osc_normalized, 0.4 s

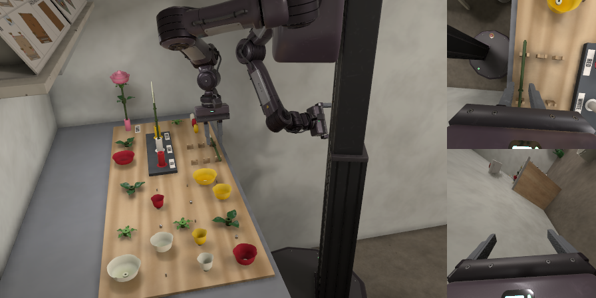R -102 -291 883, -82 -55 -18, -21 57 -79, 110. L 330 23 932, -7 16 -98, 93 36 0, 30. Base. Camera 71 1252 1552, 16 -87 -46, -99 -16 -4

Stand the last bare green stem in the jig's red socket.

[0.000, 0.000, 0.000, 0.000, 0.000, 0.000, -1.00, -0.011, 0.019, -0.124, 0.000, 0.000, 0.000, 0.45, 0.000, 0.000, 0.000]
